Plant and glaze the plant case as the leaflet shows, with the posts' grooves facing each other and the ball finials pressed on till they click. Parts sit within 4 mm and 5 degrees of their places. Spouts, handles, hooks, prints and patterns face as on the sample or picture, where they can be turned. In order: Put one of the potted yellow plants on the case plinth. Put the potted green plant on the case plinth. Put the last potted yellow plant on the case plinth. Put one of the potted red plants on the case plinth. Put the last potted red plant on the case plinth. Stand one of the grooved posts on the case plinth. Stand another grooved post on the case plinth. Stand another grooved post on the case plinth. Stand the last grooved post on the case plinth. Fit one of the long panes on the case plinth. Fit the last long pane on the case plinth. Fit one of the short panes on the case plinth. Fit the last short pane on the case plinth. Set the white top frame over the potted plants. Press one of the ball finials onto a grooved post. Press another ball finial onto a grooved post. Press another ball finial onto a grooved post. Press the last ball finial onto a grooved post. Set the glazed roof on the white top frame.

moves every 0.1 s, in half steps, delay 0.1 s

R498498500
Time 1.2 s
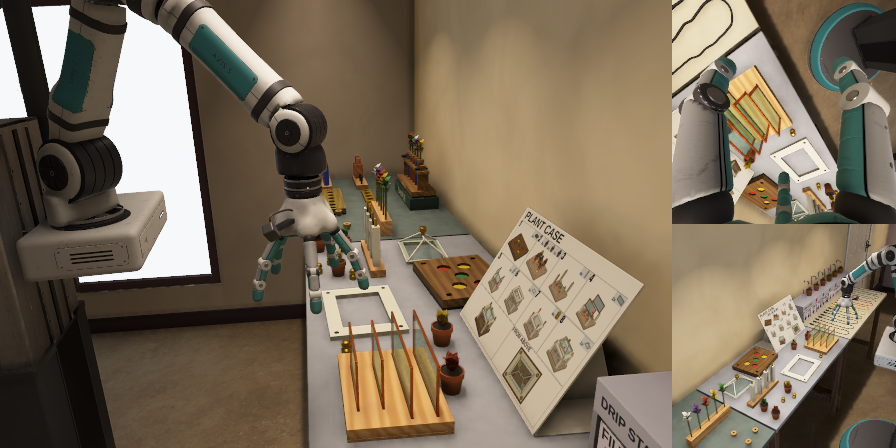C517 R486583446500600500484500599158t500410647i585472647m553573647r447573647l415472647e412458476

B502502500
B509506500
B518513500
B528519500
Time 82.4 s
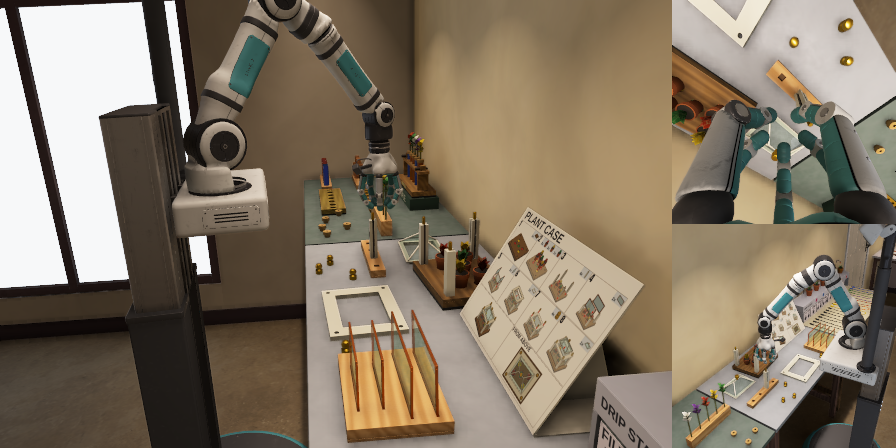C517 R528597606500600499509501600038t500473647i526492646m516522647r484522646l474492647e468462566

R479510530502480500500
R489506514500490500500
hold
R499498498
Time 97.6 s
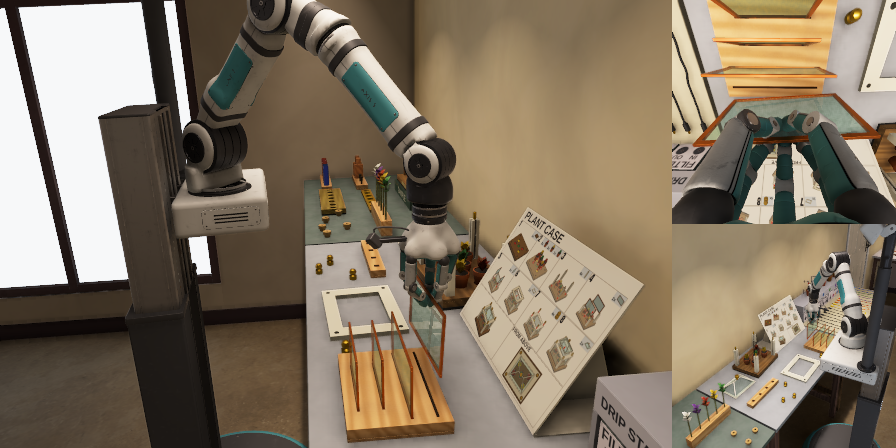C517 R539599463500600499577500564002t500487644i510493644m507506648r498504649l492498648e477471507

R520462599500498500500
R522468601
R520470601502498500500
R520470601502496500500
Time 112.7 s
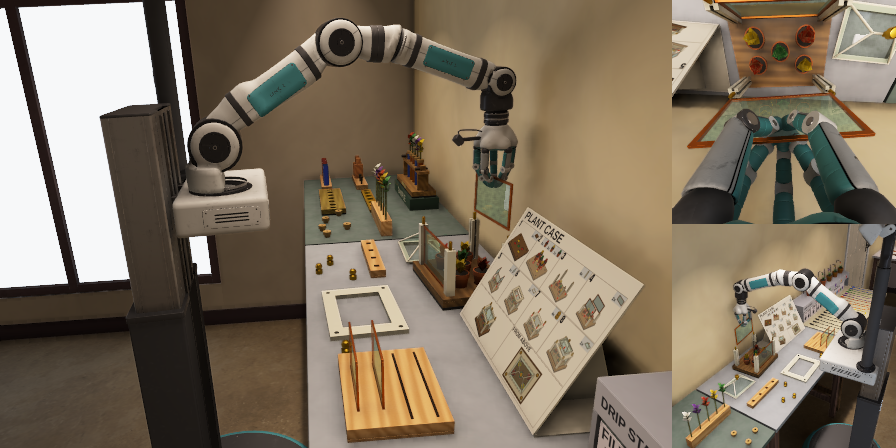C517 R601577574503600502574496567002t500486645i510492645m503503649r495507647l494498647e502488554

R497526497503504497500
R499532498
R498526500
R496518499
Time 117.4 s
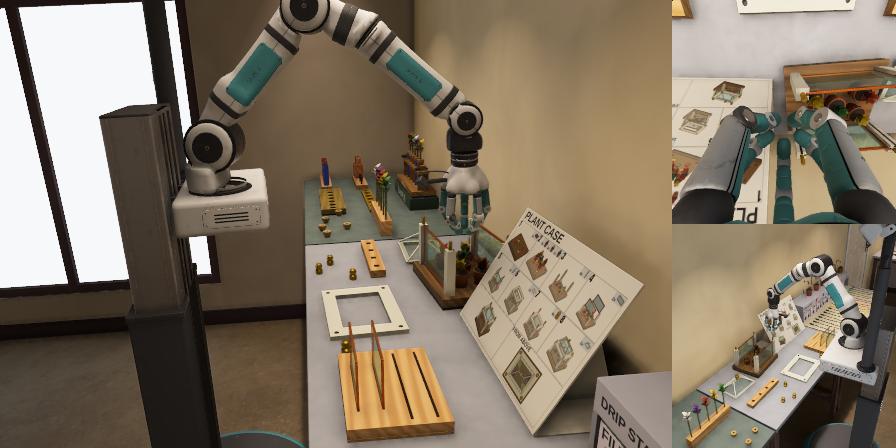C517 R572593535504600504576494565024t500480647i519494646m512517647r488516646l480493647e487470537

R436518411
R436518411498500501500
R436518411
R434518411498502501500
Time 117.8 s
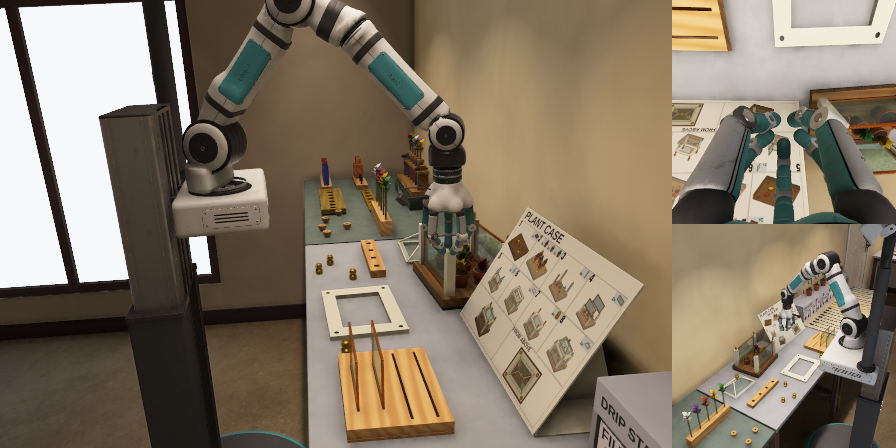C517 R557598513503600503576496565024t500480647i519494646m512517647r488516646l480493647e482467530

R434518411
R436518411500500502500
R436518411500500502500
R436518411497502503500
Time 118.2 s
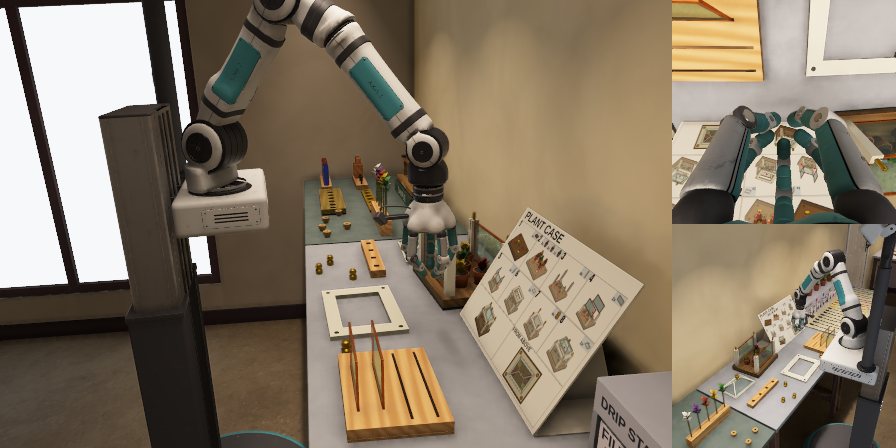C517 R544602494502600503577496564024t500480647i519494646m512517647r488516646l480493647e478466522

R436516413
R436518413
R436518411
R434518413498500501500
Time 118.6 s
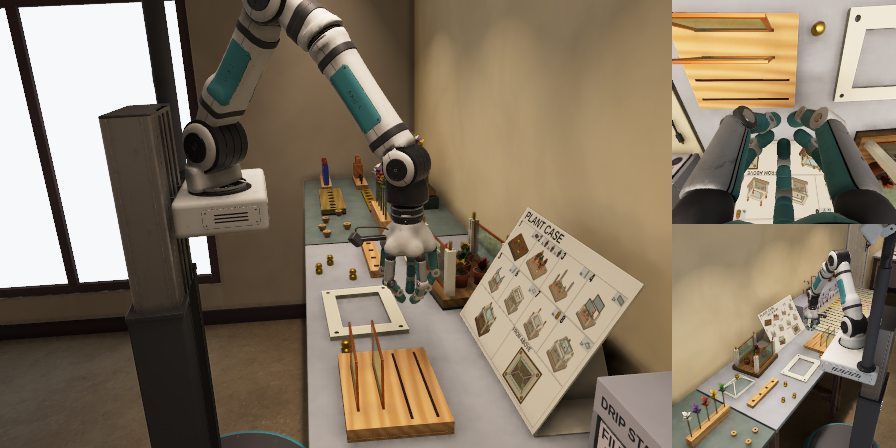C517 R530606475501600502577498564024t500480647i519494646m512517647r488516646l480493647e474467513

R436516413
R446514424498500501500
R458512443
R473508467
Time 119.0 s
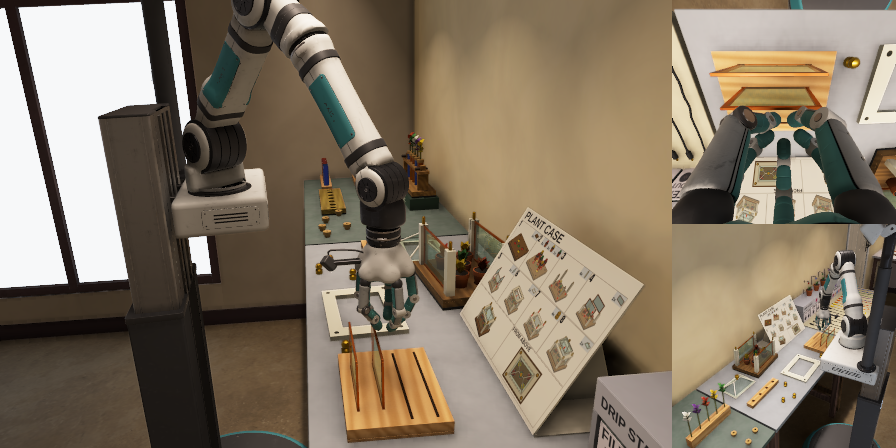C517 R518610457501600501577499564024t500480647i519494646m512517647r488516646l480493647e471469503

R487500487
hold
R500498502
hold
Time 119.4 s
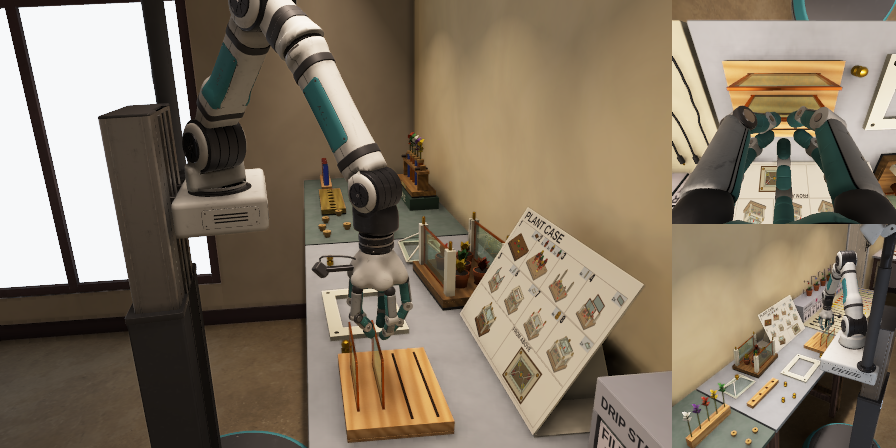C517 R515611454500600501577499564024t500480647i519494646m512517647r488516646l480493647e469470501

R500510502
R500532502498500501500
R501544502
R501540502
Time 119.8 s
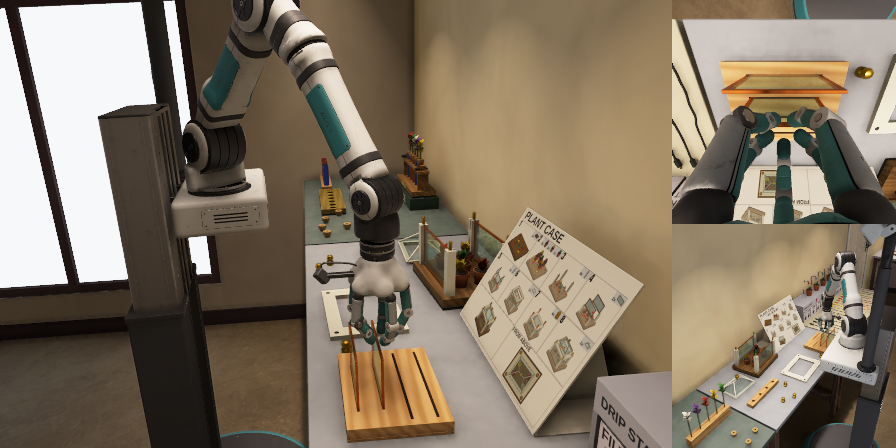C517 R515615454500600500577500564024t500480647i519494646m512517647r488516646l480493647e471471499

R498526501t500503500i497501500m498497500r502498500l504501500
R498512501t500505500i495501500m497496500r503496500l505502500
Rt500505500m497496500l505502500
Rt500505500i495501500m497495500r503496500l506502500
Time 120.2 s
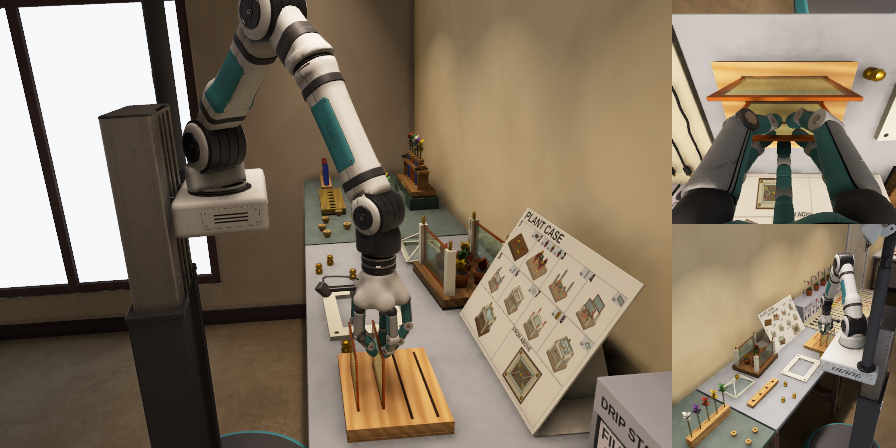C517 R516620454500600500577501564018t500483647i516495647m510514647r490514647l483495647e474475497

Rt500500499i495502500m497495500r503496500l506502500
Rt500499499i499501499m496494499r503496500l507502499
R498498501i500500499m496494499r503496500l508502499
Rm496493498r503495499l509502500
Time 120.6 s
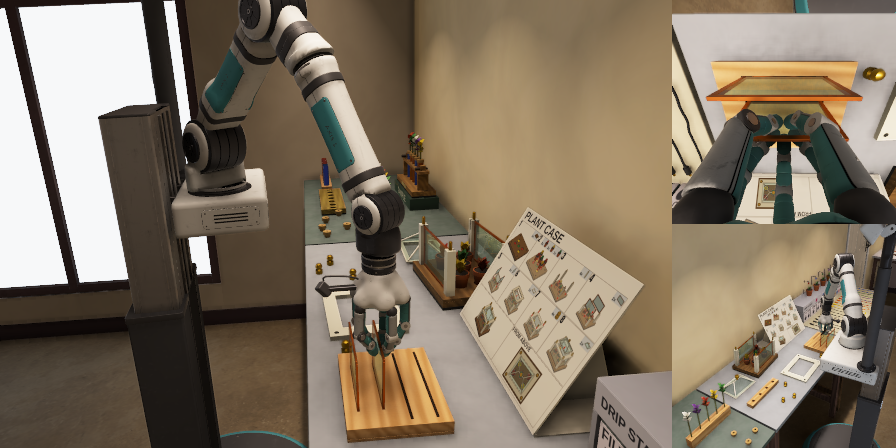C517 R516620454500600500577501564012t500484646i514495647m507511648r493510647l488497648e474475497

Rm495492501r504494500l509502501
Rr505493501
Rt500507497i490505495m491487493r509488495l515505492
R498498501t500520488i472511480m481474471r518475474l534511472
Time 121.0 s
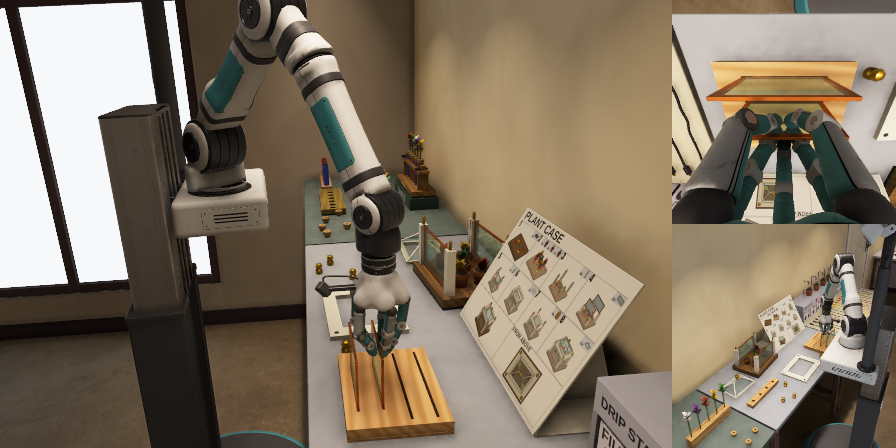C517 R516620454500600500577501564010t500482647i515493647m506508652r494509651l491497652e474475497

Rt500531476i460515461m473464449r525465451l545516449
Rt500533473i458516456m472463444r526464446l547517443
R498486501t500532474m473463448r526464450l548517446
R498466501t500531475m473464449r525464452l549516447
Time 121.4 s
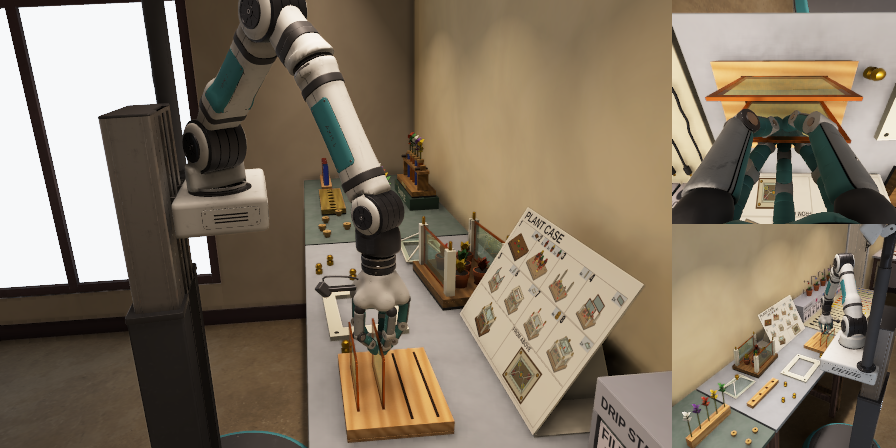C517 R516620455500600500577500563003t500486644i510493645m505506647r496506646l494498649e474475497

R499442504
R504420511500496502500i461516459
R516410526500488502500
R531412544500476500500
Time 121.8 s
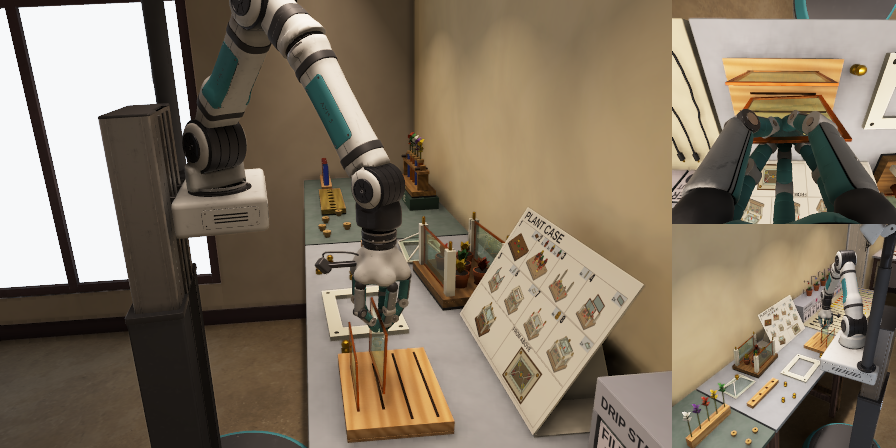C517 R517607456500600499576501565003t500487644i510493645m505505647r496506646l494498649e470469502

R543426561500468500500
R551442571502464500500
R555454574502462500500
R557458575500462500500
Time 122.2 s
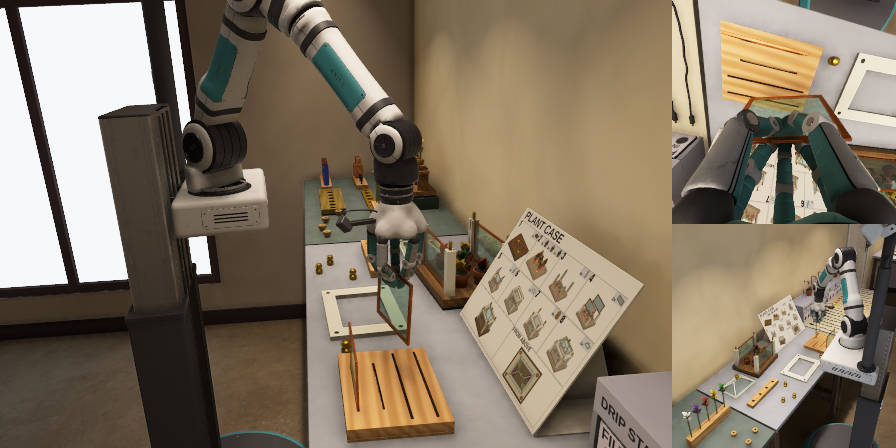C517 R527593469499600499558501581003t500487644i510493645m505505647r496506646l494498649e466462514

R557460575500462500500
R554462576502460500500
R554464576502460500500
R555466574502462500500
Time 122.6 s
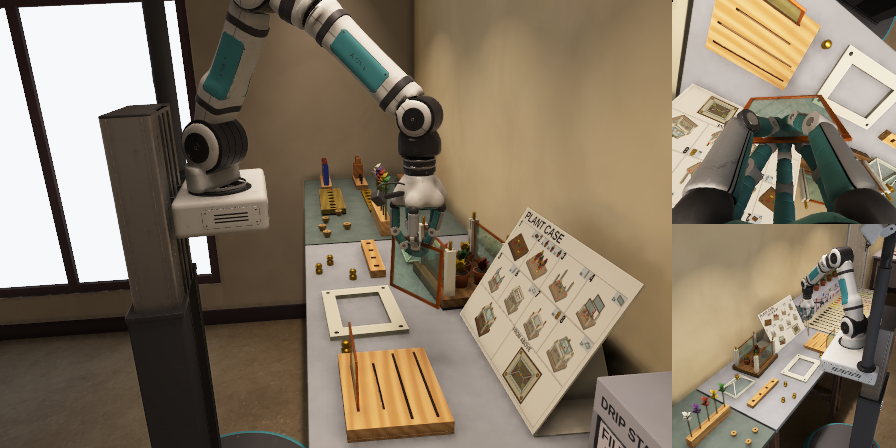C517 R539584486499600499532501595003t500487644i510493645m505505647r496506646l494498649e467460522

R555468574502462499500
R553470574500462498500
R553468574500462500500
R555468574502462500500
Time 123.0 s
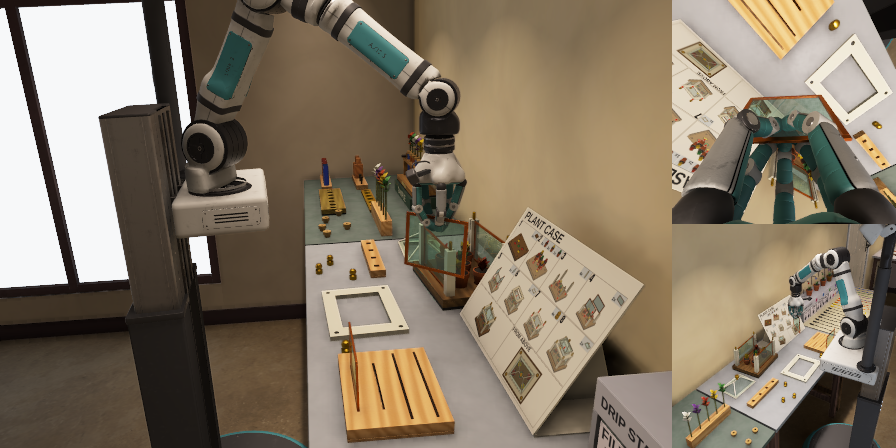C517 R551578502499600499504501600003t500487644i510492645m505505647r496506646l494498649e470460528

R555468574502460500500
R553468574500460498500
R553468574500462498500
R555468574502462500500
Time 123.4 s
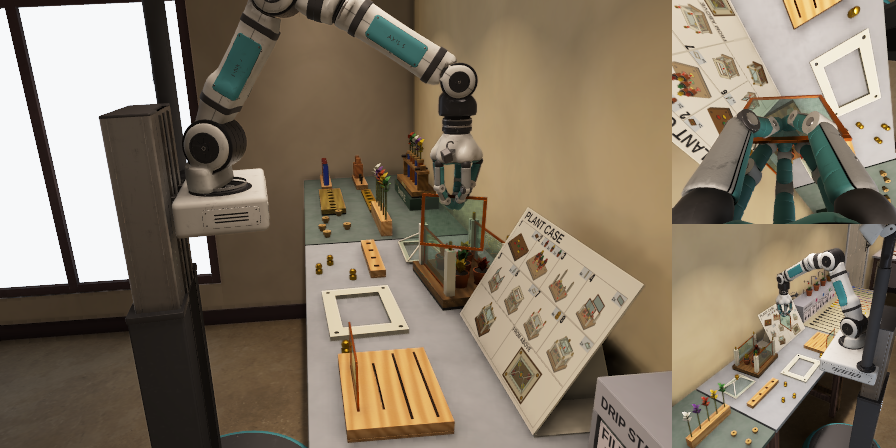C517 R563572518500600499475501597003t500487644i510492645m505505647r496506646l494498649e474462533

R555472574502462500500
R555476574500462500500
R553496572500462500500
R552526569502462499500
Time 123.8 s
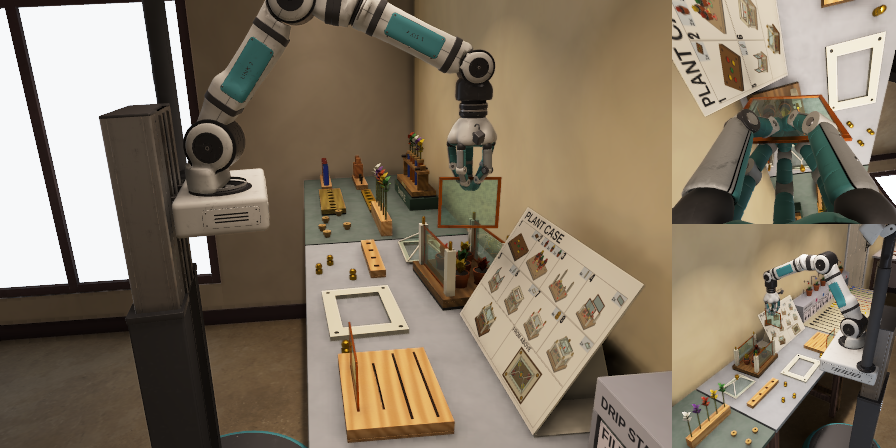C517 R576566534499600499448501586003t500487644i510492645m505505647r496506646l494498649e481465538

R544544559502468499500
R531542544500478498500
R517528524500486498500
R504512509
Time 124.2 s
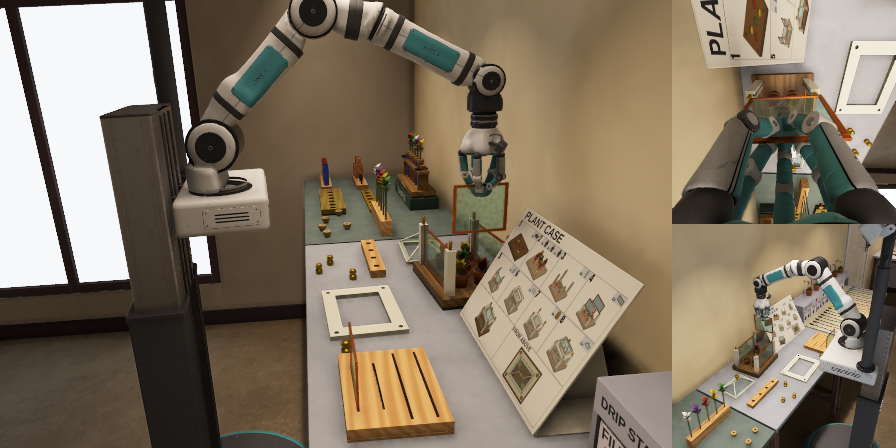C517 R585575546499600499432500573003t500487644i510492645m505505647r496506646l494498649e490473543

hold
hold
hold
R499500496502502500500
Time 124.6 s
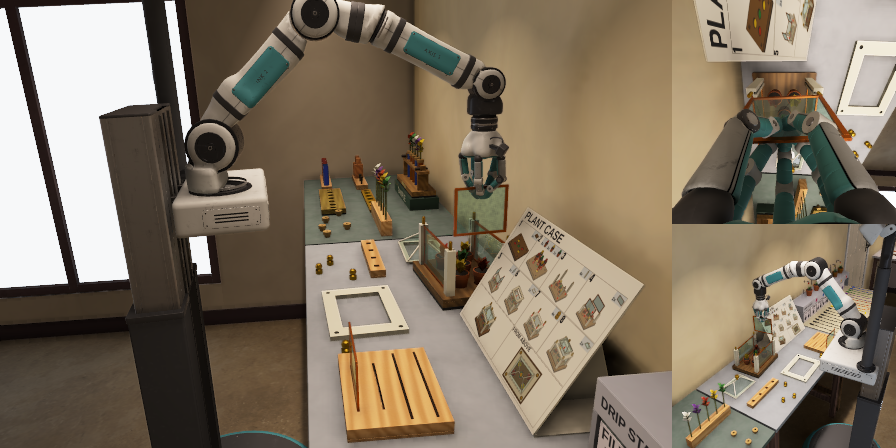C517 R585576547500600499430500572003t500487644i510492645m505505647r496506646l494498649e491474543

R497504493506506499500
R497510493509508498500
R496518493509506498500
R497526495506504499500
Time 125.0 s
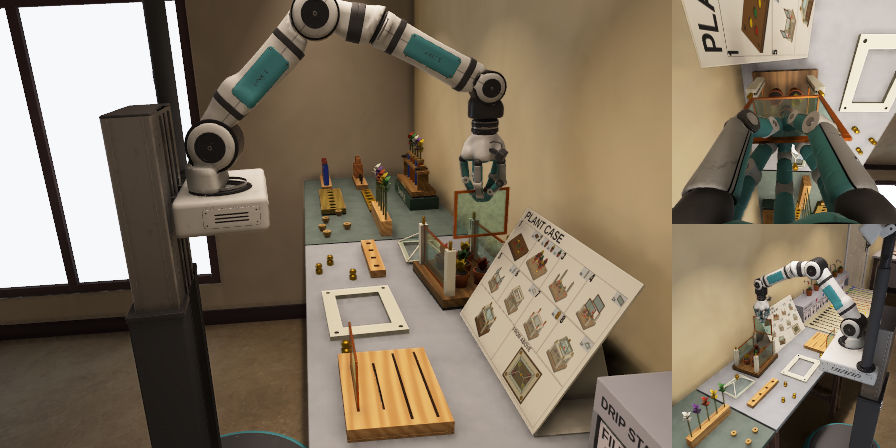C517 R585578546501600504433498575003t500487644i510492645m505505647r496506646l494498649e491474542

R497532495
R499530498
R498522500
R496512499
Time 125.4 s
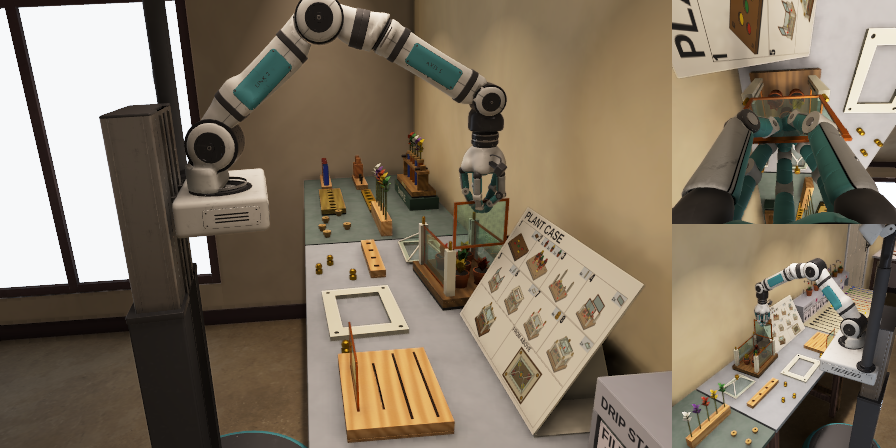C517 R585585546501600506434496575003t500487644i510492645m505505647r496506646l494498649e493476541

hold
hold
hold
R498512500
R498538500
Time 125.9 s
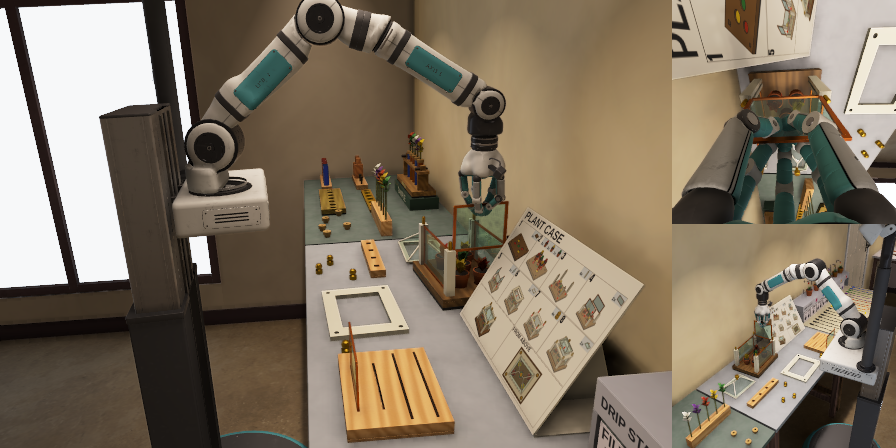C517 R585586546501600506434496575003t500487644i510492645m505505647r496506646l494498649e494476541

R499564498
R500578498
R499582498
R496578499500502500500
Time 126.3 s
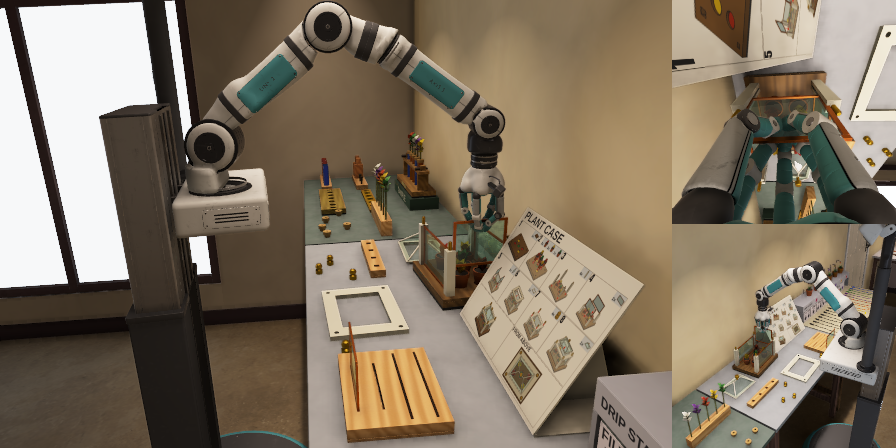C517 R585599546500600506434496575003t500487644i510492645m505505647r496506646l494498649e498481541

R496564499
R498544500
R498524500
hold
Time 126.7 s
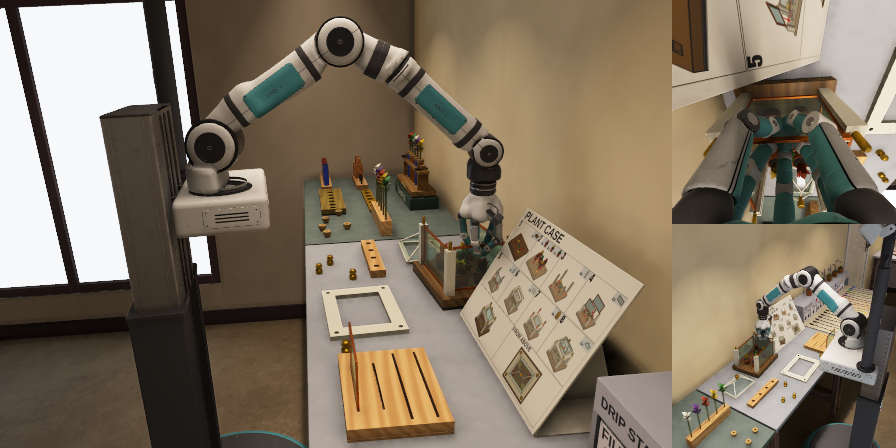C517 R585613546500600506435496576003t500487644i510492645m505505647r497506646l494498649e504488541

hold
R499498498
R499498498
Rt500517490i477510483m483478479r515478480l530510478
Rt500499500i499500500m500499500r500499500l501500500
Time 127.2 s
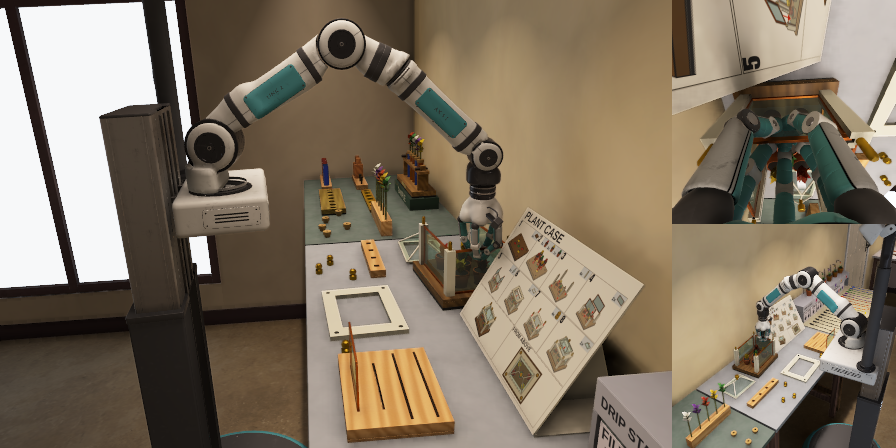C517 R585615546500600506435496576003t500487644i510492645m505505647r497506646l494498649e504489541

Ri501500500m500500499r499500500l499500498
Rm500500499r500499499l499499497
Rt500501499i500501499m500499499r501498498
Rt500500499i500501499m500499499r501499498l500499498
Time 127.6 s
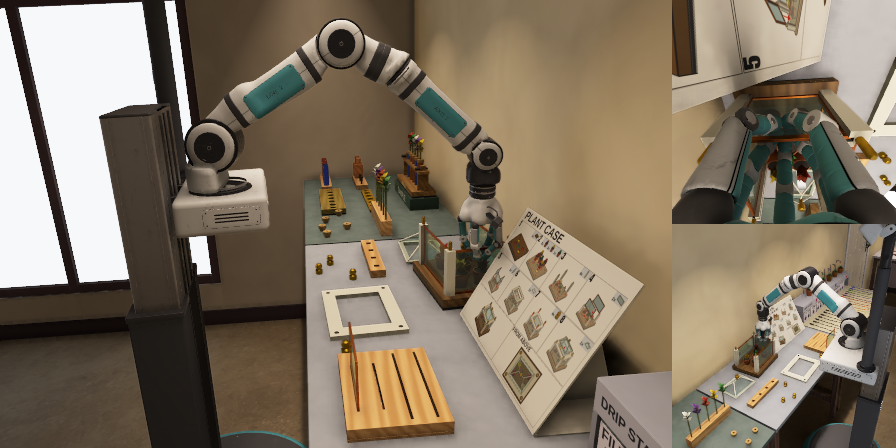C517 R585615546500600506435496576010t500484645i512491646m507508648r494510648l491498649e504489541

Rt500496500i504500500m502502499r499502499l497498499
Rt500493500i507501500m504506498r496505499l493497498
Rt500492501i509502501m506510498r495506500l489496498
Rt500496501i506502501l489495498
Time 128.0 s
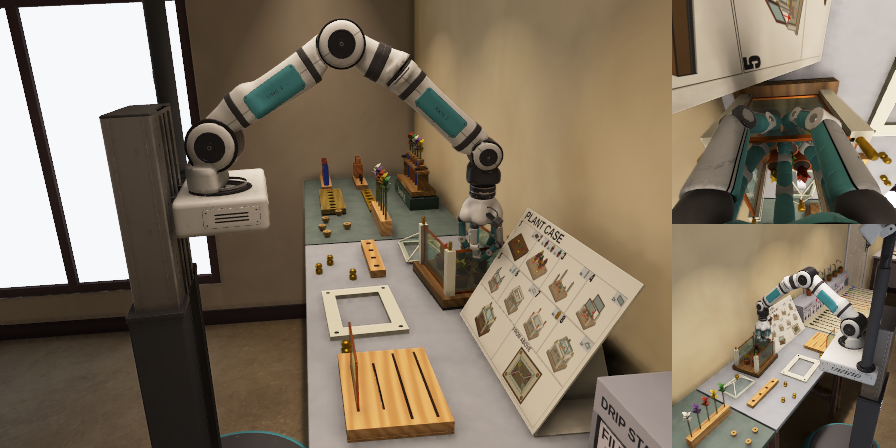C517 R585615546500600506435496576015t500480645i515491645m508510647r493512647l488497647e504489541

R499484498t500500501i502501501m502504500r497503500l493497500
R498460500t500502501i499501501l499499501
R495432495500502500500t500502501
R487408487500506500500t500502500l502501501
